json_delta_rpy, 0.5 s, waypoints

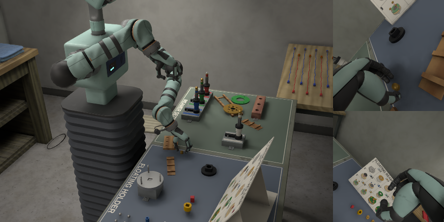R 456 -334 1392, 0 0 -100, 100 0 0, 14, tips 14 21 91, 14 58 92, 5 36 62. L 414 -78 915, 0 0 -100, -100 -4 0, 29, tips 13 -19 104, 20 -60 105, 5 -60 106. Base. Camera 888 -1475 1952, -32 81 -49, 94 35 -3

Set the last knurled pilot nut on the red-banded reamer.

{"right": {"rotation": {"roll": -0.1, "pitch": 0.0, "yaw": 0.0}, "grip": 0.18, "thumb": {"thumb_x": 0.0, "thumb_y": -0.7, "thumb_z": -0.2}, "index": {"index_x": 0.0, "index_y": 0.1, "index_z": 0.0}, "middle": {"middle_x": 0.0, "middle_y": 0.0, "middle_z": 0.1}}, "left": {"position": {"x": -0.1, "y": 0.0, "z": -7.6}, "rotation": {"roll": -0.1, "pitch": 0.0, "yaw": 0.0}, "grip": 0.30, "thumb": {"thumb_x": 0.0, "thumb_y": -4.0, "thumb_z": 0.0}, "index": {"index_x": 0.0, "index_y": 4.0, "index_z": 0.0}, "middle": {"middle_x": 0.0, "middle_y": 6.0, "middle_z": -1.0}}}
